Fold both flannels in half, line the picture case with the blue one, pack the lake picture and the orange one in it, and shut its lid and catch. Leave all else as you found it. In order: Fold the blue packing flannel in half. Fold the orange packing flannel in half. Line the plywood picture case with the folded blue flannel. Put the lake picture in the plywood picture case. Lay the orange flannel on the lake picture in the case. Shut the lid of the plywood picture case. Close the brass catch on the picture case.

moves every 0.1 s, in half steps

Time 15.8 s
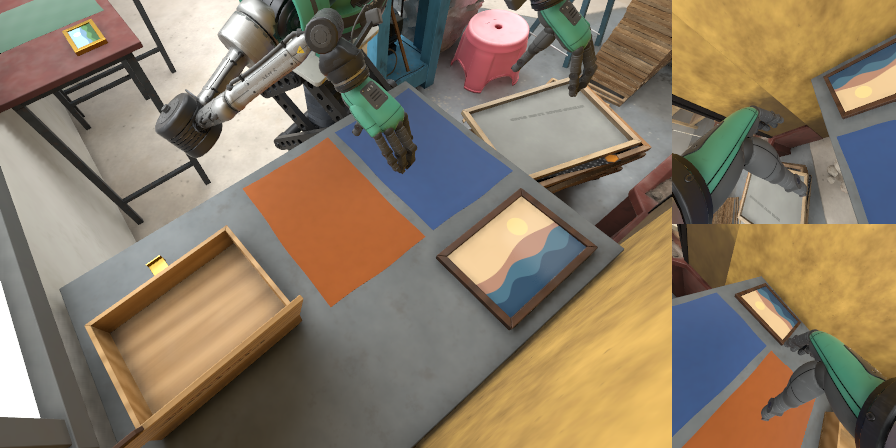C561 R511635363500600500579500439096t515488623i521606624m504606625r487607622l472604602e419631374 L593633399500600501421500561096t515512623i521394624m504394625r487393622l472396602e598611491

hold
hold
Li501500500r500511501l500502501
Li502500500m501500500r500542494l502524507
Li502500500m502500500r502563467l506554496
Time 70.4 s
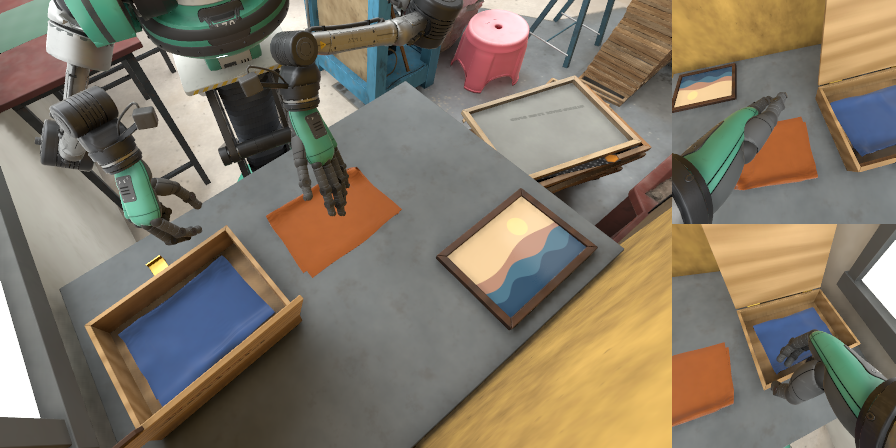C561 R426639329542588521495526403030t515524625i524569625m506570625r490540566l479539559e349644376 L470641347455588486429474566030t558398575i527357598m504348603r483361603l460379587e537614424

Rt504502500i500504500m500501501 Ll501497497
Rt528514498i502523500m500514504r500499505l500500501 Lr500496496
Rt547534485i502546493m500539503r498509535l499500516 Lt500499499r500498498
Rt545551469i502562475m499567487r494551553l492522540 Lr500499499
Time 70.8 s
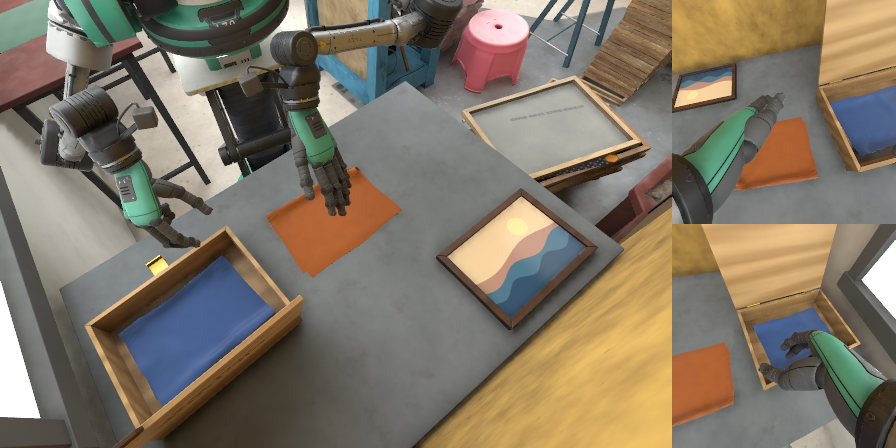C561 R426639329542588521495526403041t555547617i526606623m507599630r490542591l478538571e349644376 L470641347455588486429474566029t556396574i527357597m505347602r482355597l460377585e537614424

Rt519559457m498562476r493595529l483566535
Rt495547463m498539476r495587498l481579507
Rt490526479i500509491l486555486
Ri500506494m499506494l498522485
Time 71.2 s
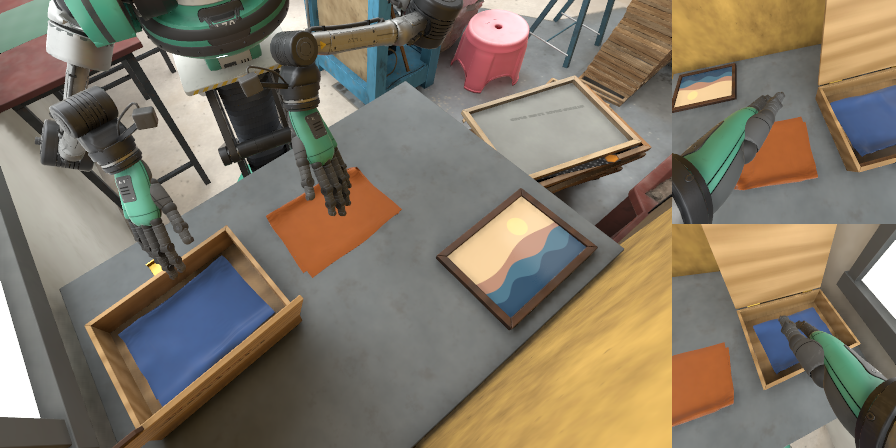C561 R426639329542588521495526403030t562601574i526641599m505651604r483638605l458618590e349644376 L470641347455588486429474566029t556396574i527357597m505347602r482355597l460377585e537614424

Rt493504499r500509492l501507493
Ri500501499 L500502500
R500502500e496494507 Le501492504
Rr500502497e494488515 Le500486508
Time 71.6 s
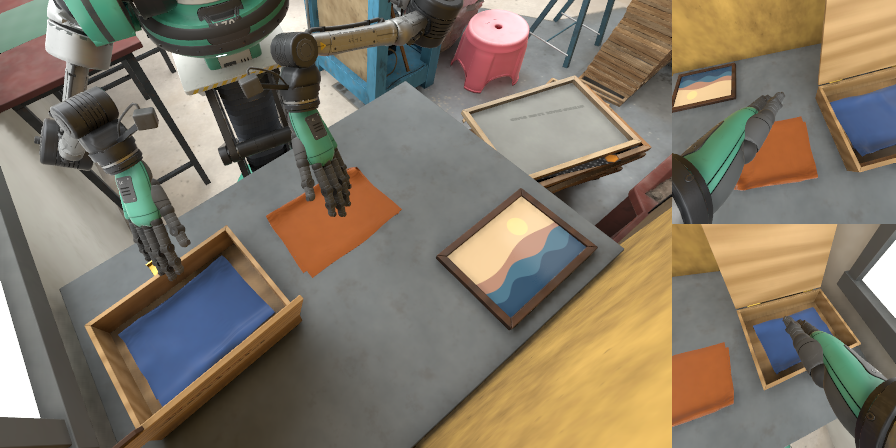C561 R426639329542588521495526403029t556604574i526643597m504653602r483645598l460623585e348644377 L470641347455588486429474566029t556396574i527357597m505347602r482355597l460377585e537613424

Re492480521 Le497480512
Re489476524 L499504502e496478513
R499502502r499501498e489470526 Le496474515
Re489470526 Le496474515
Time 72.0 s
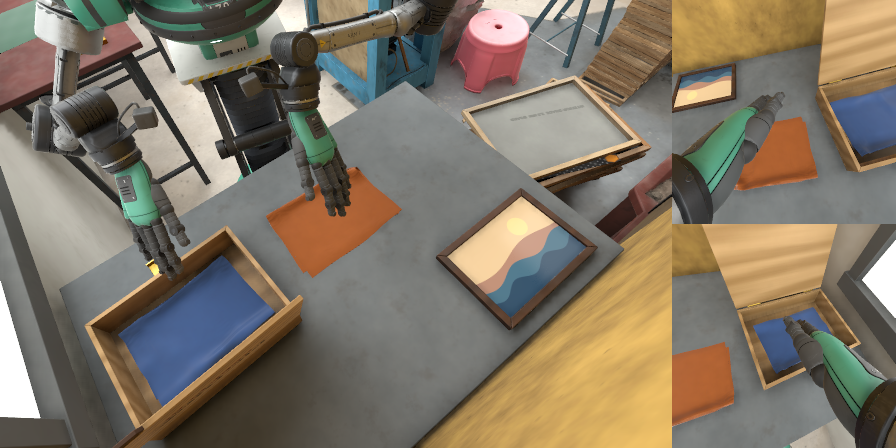C561 R426639329542588521495526403029t556604574i526643597m504653602r483643600l460623585e347638381 L470641347455588486430474566029t556396574i527357597m505347602r482355597l460377585e537608427

Re489468524 Le494474515
R500500500e490470522 L500500500e494474513
Rr500503497e493474519 Le495476511
R499500502500500500500e494480515 L499500502e498482508
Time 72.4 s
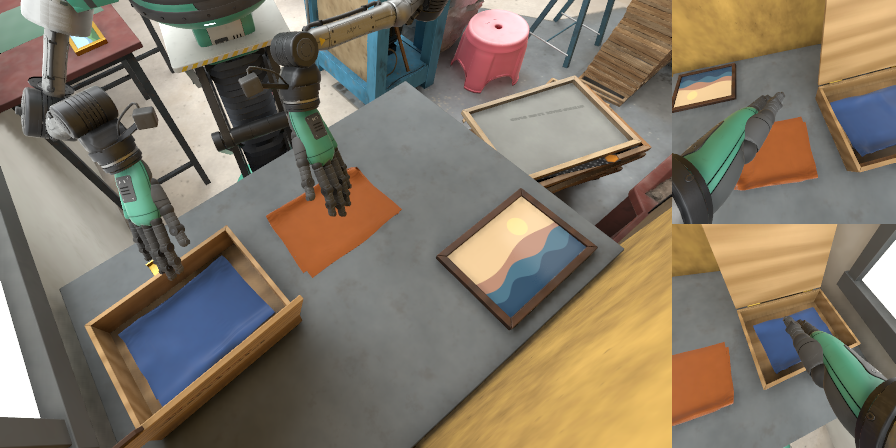C561 R426639329543588521495526403029t556604574i526643597m504653602r482644599l460623585e345632386 L470641347455588486430474566029t556396574i527357597m505347602r482355597l460377585e535603430

Rr500503496e495486509 L499498502e498488506
Rr500502497 Le499494504
Rr500500499
Rr500499501
hold
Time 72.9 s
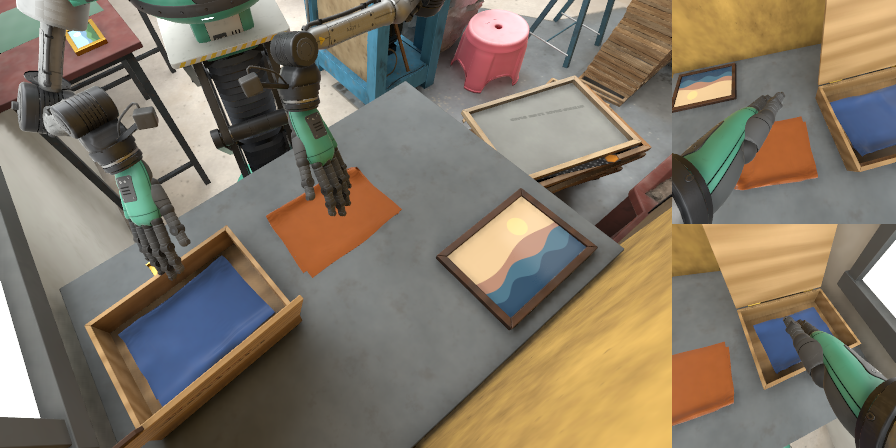C561 R426640329543588521495526404029t556604574i526643597m504653602r482645597l460623585e344630387 L470641347455588486429474566029t556396574i527357597m505347602r482355597l460377585e535601430

L500498500
hold
B501504503
B504514512
B508528523
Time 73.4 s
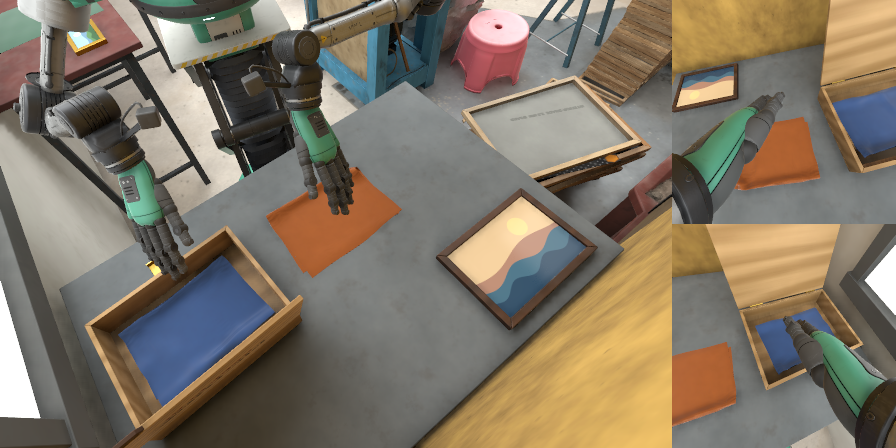C561 R429639330543588522497526403029t556604574i526643597m504653602r482645598l460623585e348630387 L473641348455588485428475565029t556396574i527357597m505347602r482355597l460377585e538601432

B511541533
B513551540
B515557545
B515558546
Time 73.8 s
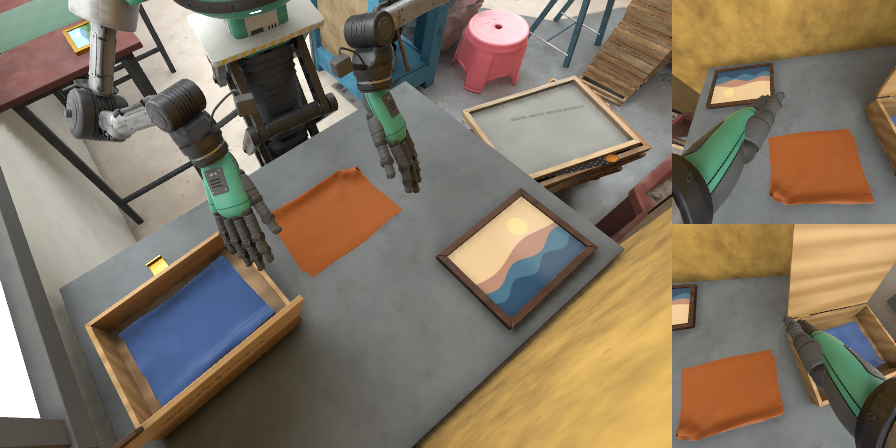C561 R467639334539588527508526404029t556604574i526643597m504653602r482645598l460623585e377630381 L508641358457588480421474556029t556396574i527357597m505347602r482355597l460377585e561601449

B514554544
B512548539
B510538532
B507526522
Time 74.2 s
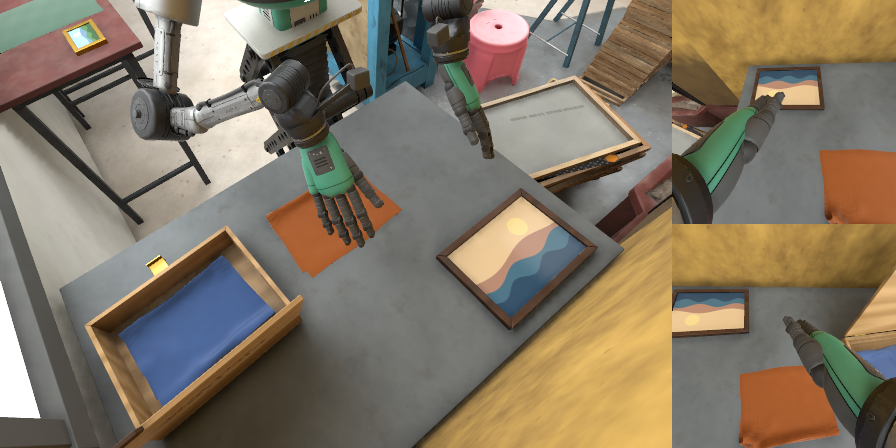C561 R500639343536588531518526405029t556604574i526643597m504653602r482645598l460623585e408630380 L538641371459588475416474547029t556396574i527357597m505347602r482355597l460377585e582601469

B503512510
hold
hold
hold
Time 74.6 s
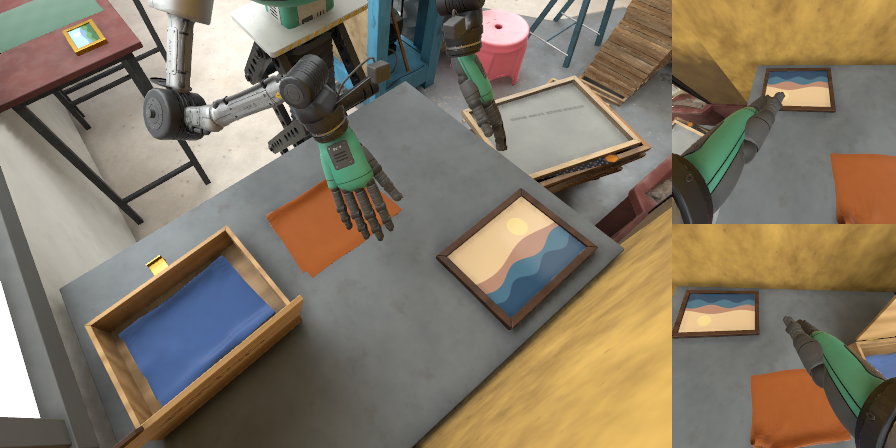C561 R506639346535588532521526406029t556604574i526643597m504653602r482645598l460623585e412629380 L544641374460588474415474545029t556396574i527357597m505347602r482355597l460377585e585601472

hold
hold
hold
hold
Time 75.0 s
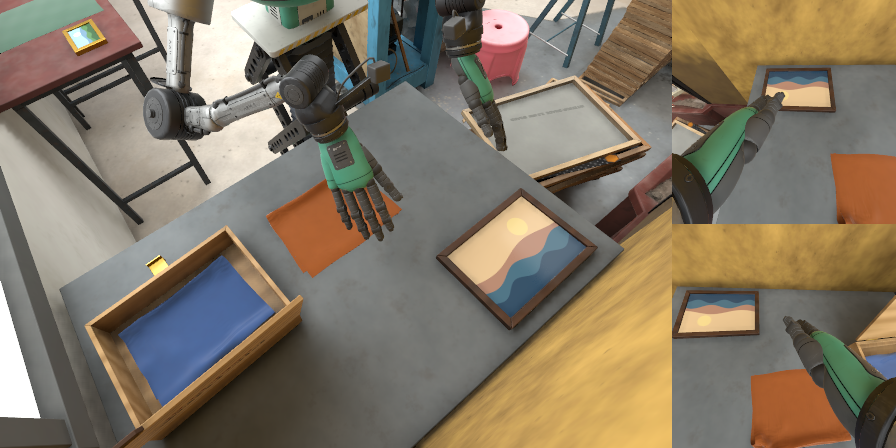C561 R507639346535588532521526406029t556604574i526643597m504653602r482645598l460623585e412630380 L545641375460588474415474545029t556396574i527357597m505347602r482355597l460377585e585601472

hold
hold
R534504483507512497500 L528502480498486508500
R567506466516526493500 L559506460497474517500
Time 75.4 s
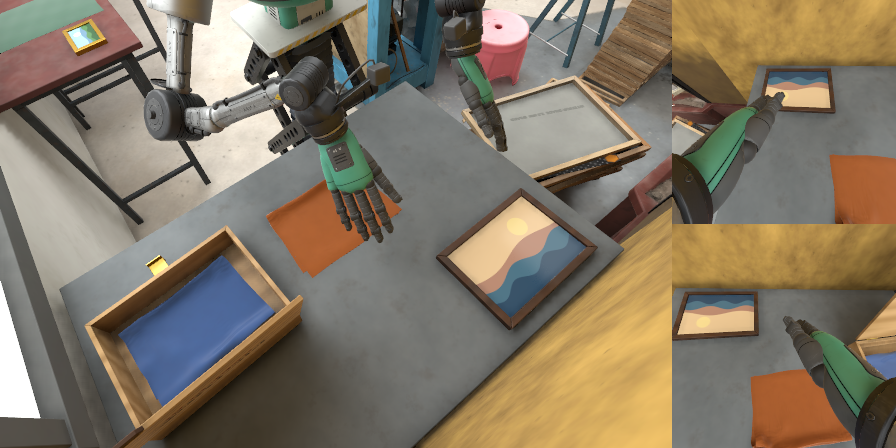C561 R509640344538587532518527406029t556604574i526643597m504653602r482645598l460623585e415630379 L546641373459587472413473542029t556396574i527357597m505347602r482355597l460377585e585601471

R582508460519530492500 L571510452497470521500
R580510459517532491500 L570508449495468520500
R577508460517532491500 L566506451495468520500e492502481
R577506460517532491500 L565506453496468519500e491500476
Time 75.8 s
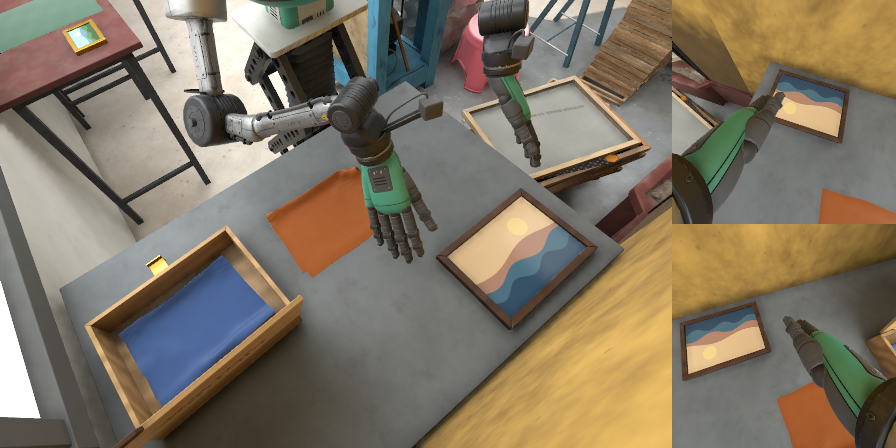C561 R527641335550579535499541409029t556604574i526643597m504653602r482645598l460623585e434631377 L561643361454579460411459522029t556396574i527357597m505347602r482355597l460377585e583603468

R577506460515532490500 L565506453496468519500e489502472
R577508460515532490500 L565508453496468519500e485502470
R577508460517532491500 L566506451496468519500
R577508460517532491500e564454482 L565506450494468518500
